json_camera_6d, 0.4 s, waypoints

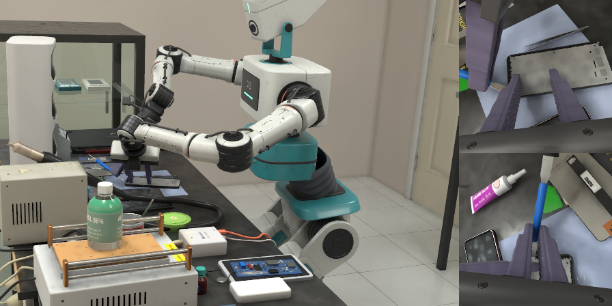R -334 54 1980, -51 86 -8, 14 18 97, 9. L -261 73 1970, -3 52 85, 100 6 -1, 42. Base. Camera 646, 5 -96 -27
{"right": {"position": [-0.334, 0.054, 1.980], "rotation": [-0.848, -0.486, 0.211, 0.141, 0.177, 0.974], "gripper": 0.009}, "left": {"position": [-0.261, 0.073, 1.970], "rotation": [0.056, -0.852, 0.521, 0.998, 0.062, -0.006], "gripper": 0.042}, "base": [0.000, 0.000, 0.000]}

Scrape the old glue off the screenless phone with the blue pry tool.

{"right": {"position": [-0.335, 0.051, 1.997], "rotation": [-0.847, -0.489, 0.207, 0.141, 0.168, 0.976], "gripper": 0.000}, "left": {"position": [-0.261, 0.082, 1.971], "rotation": [0.053, -0.844, 0.534, 0.998, 0.057, -0.009], "gripper": 0.042}, "base": [0.000, 0.000, 0.000]}
